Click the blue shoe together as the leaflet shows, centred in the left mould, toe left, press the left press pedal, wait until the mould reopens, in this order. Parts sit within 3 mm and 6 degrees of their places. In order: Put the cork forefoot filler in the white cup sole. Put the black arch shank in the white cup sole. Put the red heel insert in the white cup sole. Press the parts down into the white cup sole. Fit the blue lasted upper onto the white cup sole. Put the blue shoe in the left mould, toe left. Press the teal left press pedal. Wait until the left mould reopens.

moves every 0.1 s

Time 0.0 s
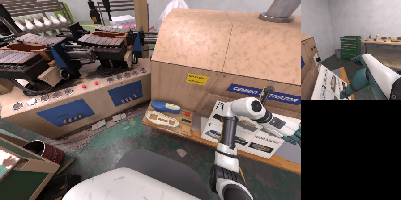C551 R646609300569570518551470419096t515488623i521606624m504606625r487607622l472604602e570625251 E519550

R499498499
B498501505
B494505519
B488510536
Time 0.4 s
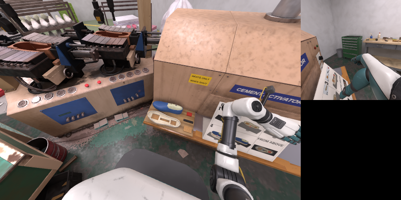C551 R646610300569570518551471419096t515488623i521606624m504606625r487607622l472604602e570625250 E519550

B482514550
R495496499 B478516560
B477517563
B479516560
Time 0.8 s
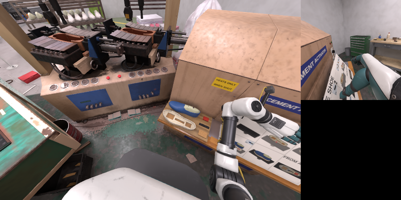C551 R646609300570570518551470419096t515488623i521606624m504606625r487607622l472604602e572625250 E519550

B482513552
B487509538
B493505520
B497504511
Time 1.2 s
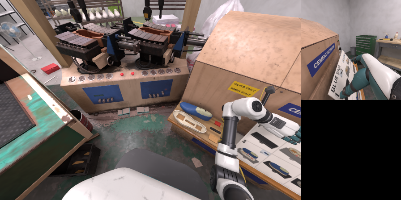C551 R647609300570570518551470419096t515488623i521606624m504606625r487607622l472604602e572625251 E519550

B496507519
B491514536
B487519551
B485523559
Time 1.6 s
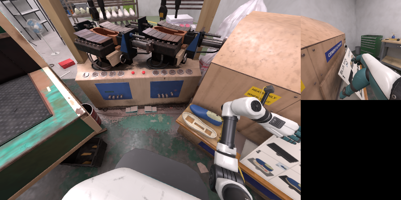C551 R645609300569570518551470419096t515488623i521606624m504606625r487607622l472604602e571625249 E519550

B484523560
B486521554
B489516543
B493510527
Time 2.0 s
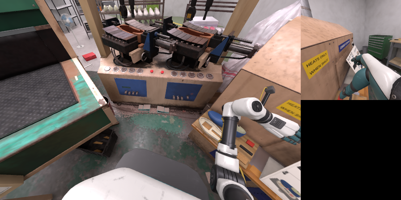C551 R647609300570570518551470419096t515488623i521606624m504606625r487607622l472604602e573625250 E519550

hold
hold
hold
hold
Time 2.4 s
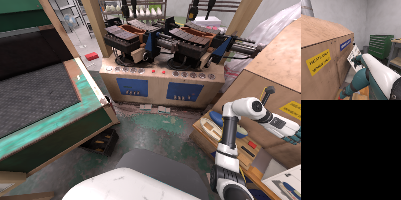C551 R647610300569570518551470419096t515488623i521606624m504606625r487607622l472604602e570625251 E519550

hold
hold
hold
hold
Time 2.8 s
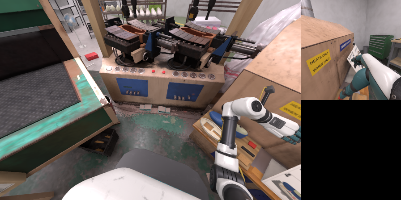C551 R646609300569570518551470419096t515488623i521606624m504606625r487607622l472604602e570625251 E519550

hold
hold
hold
Ri498500500m500487500r500495501
Ri496500500m500461491r500472499l501485506
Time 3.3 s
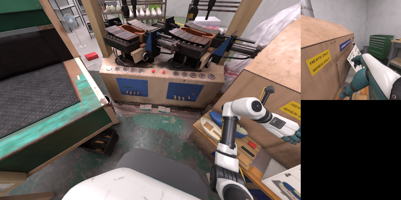C551 R646609300569570518551470419096t515488623i521606624m504604625r487606622l472604602e570625251 E519550

Ri495500500m501443468r501440477l505454502
Rm502453454r502441452l507437478
Ri498500500m502477460r505466447l506452454
Rr503492467l504481457
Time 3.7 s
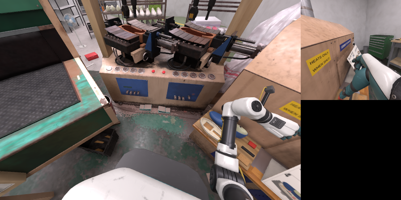C551 R646609300569570518551470419071t515488623i516604624m506544582r490540579l478540584e570625251 E519550

Rm501499492r500499492l500499478
Rr500500498l501500496
R500500499499499500500t500509501i499491501r499500498l501500497
R503506499497495502500t500512501i500489501
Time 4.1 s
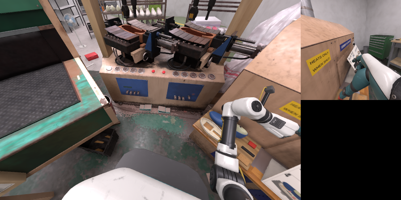C551 R647610300569570518551470420069t515490624i515603624m507544574r490540568l479538562e570625250 E519550

R507513499494492503500t500513501i500487501l500501498
R510517498492490504500t500511497i500487491
R510520498491488505500t500511490i500488488
R510522498491486505500t500506492i500495492
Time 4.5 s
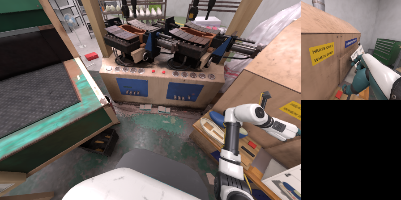C551 R651618300562576520564465432041t515507621i515583618m507544574r490540566l479539560e573626244 E519550

R509522497491486505500t500502495i500499495
R508522496491486506500t500502497i500499499
R507522496491486506500t500506499i500494499m500500499r500500499l500500499
R507522496491486505500t500502498i500499500m499500500r500501500
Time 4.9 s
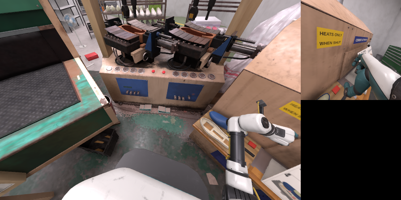C551 R654629299550584520580464452036t515511615i515581614m507544574r490540566l479539560e577627234 E519550

R506523495491486505500t500504499i500496499m500500499r500500499
R504522494491486506500t500507499i501494498m500500497r500500497l501500497
R503521494491486506500t500498499i500503500m500500501r500500501l500500501
R502521493492485505500t500497498i500505500r500500501
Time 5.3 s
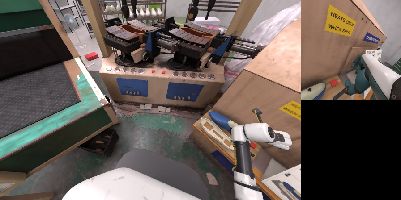C551 R657639296539590518591466475028t515517614i516576613m506544572r490540564l479539558e581626224 E519550

R501522492492485505500t500495498l500500502
R500521492492485506500
R499520492492485506500
R498520491493485505500
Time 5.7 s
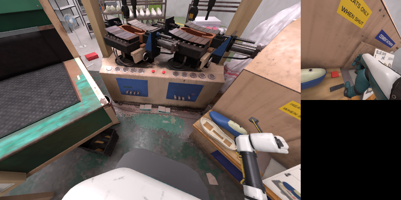C551 R657650293527595514596473501036t515512612i515582613m506543574r490540566l478539560e585624214 E519550

R497519490493485505500
R496518489493485506500
R495519489493484506500
R494518489494485506500
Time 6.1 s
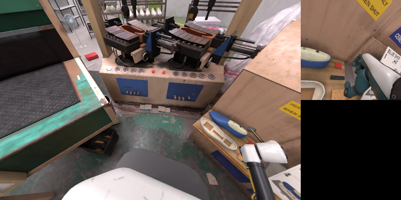C551 R655659288516598508595482526036t515512612i515582613m506543574r490540566l478539560e589619204 E519550

R493517487495485506500
R492515487495484506500
R492514488496485506500
R492512488496487505500
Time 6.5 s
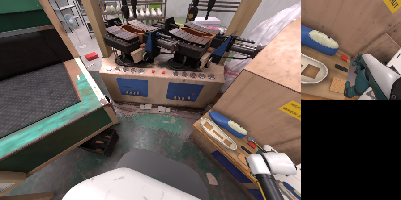C551 R651667282506600504587493548036t515512612i515582613m506543574r490540566l478539560e593613195 E519550

R493509490497489504500
R493507492498491504500
R495504494499494503500
R497501498499497501500
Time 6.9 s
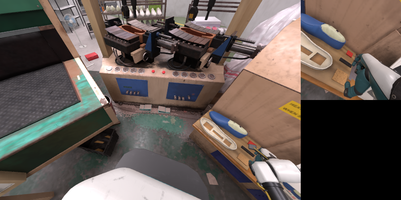C551 R649671278500600501580500560036t515512612i515582613m506543574r490540566l478539560e596608190 E519550

hold
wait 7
R499498501
hold
hold
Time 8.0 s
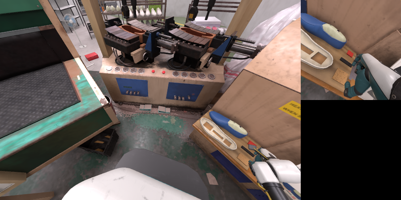C551 R648671278500600500580500560036t515512612i515582613m506543574r490540566l478539560e596608190 E519550

R501510498
R502522495
R502525494
R502523495500500500500
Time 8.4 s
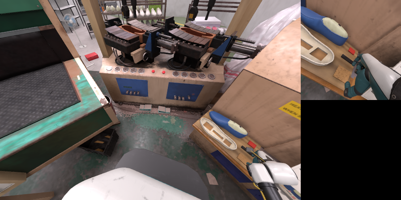C551 R649679277500600500580500560036t515512612i515582613m506543574r490540566l478539560e592612192 E519550

R502519498
R501516499
R499513500
R499510501
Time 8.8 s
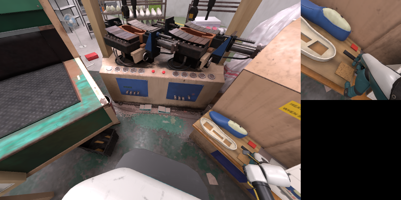C551 R650686276500600500580500560036t515512612i515582613m506543574r490540566l478539560e588617195 E519550

R499505500
hold
R499500500
hold
Ri499500500
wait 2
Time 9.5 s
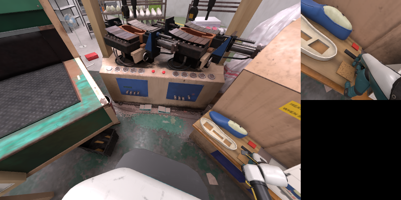C551 R650688276500600500580500560036t515512612i515582613m506543574r490540566l478539560e588618196 E519550

R499501500t501505495i501495495
R499502500
R500502500i501495496
Rt501504499i501497499
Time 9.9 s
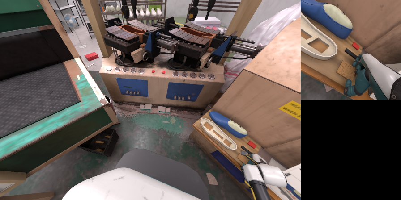C551 R650689276500600500580500560029t516516607i516577608m506543574r490540566l478539560e587618196 E519550

Rt500502499i500500499
Rt500504499i500498499m500500499r500500499l501500499
Rt500506498i501495498m500500497r500500497l501500497
R499498501t500507499i501493498
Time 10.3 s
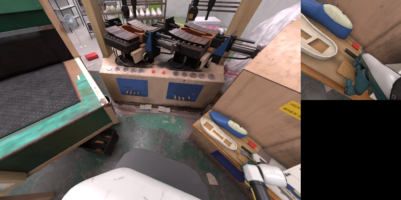C551 R650689276500600500580500560026t516519606i516577607m506544573r490540564l479539558e587618196 E519550

R499492501m500500497r500500497l501500497
R499484501m500500497r500500497l501500497
R499475501m500500497
R497471503m500500497r500500497l500500498
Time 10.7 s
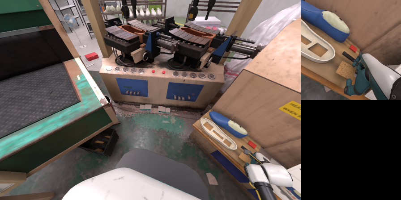C551 R650681276500600500580500560026t516519607i516576607m506544569r490540561l479539555e590615194 E519550

R489473515498500499500m500500497r500501497l500500498
R480480529497500498500
R474489540496500497500i501494499m500500497r500501498l500501498
R471495546495500496500
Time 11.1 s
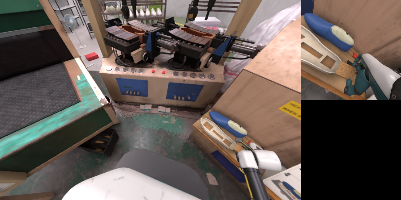C551 R642675289503600496580500560026t516519607i516576607m506544566r490541558l479540552e585621202 E519550

R470499547495500496500m500500497r500501498
R469499548495500497500
R469499546495500497500m500501498l500501499
R469499546495500496500r499501499
